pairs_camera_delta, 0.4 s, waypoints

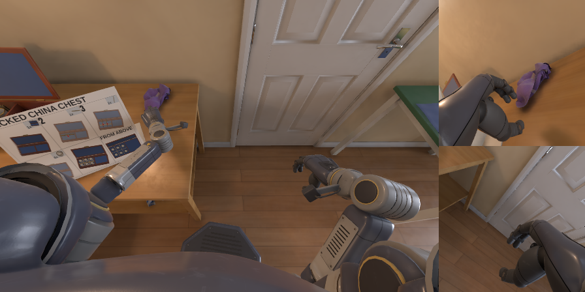R 258 101 533, 0 52 86, -10 -85 52, 46, tips 14 16 124, 24 77 125, 7 77 125, -10 40 66, -21 39 60. L -294 -129 808, -27 -1 96, 39 91 12, 42, tips 15 -19 124, 23 -75 126, 6 -75 125, -10 -40 66, -22 -39 60. Base. Head 9 59. Camera 1476, 0 -52 -86

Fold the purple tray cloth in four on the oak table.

R: grip=+1 thumb thumb_x=+0 thumb_y=+1 thumb_z=+0 index index_x=+0 index_y=-1 index_z=+0 middle middle_x=+0 middle_y=+0 middle_z=+0 ring ring_x=+0 ring_y=+0 ring_z=+0 little little_x=+0 little_y=+0 little_z=+0 | L: position x=-58 y=-33 z=+60 rotation rx=-0.1 ry=-5.6 rz=-8.6 grip=-1 thumb thumb_x=+0 thumb_y=+1 thumb_z=+0 index index_x=+0 index_y=-1 index_z=+0 middle middle_x=+0 middle_y=-1 middle_z=+0 ring ring_x=+0 ring_y=+0 ring_z=+0 little little_x=+0 little_y=+0 little_z=-1 | base forward=+0 left=+0 turn_left=+0.0
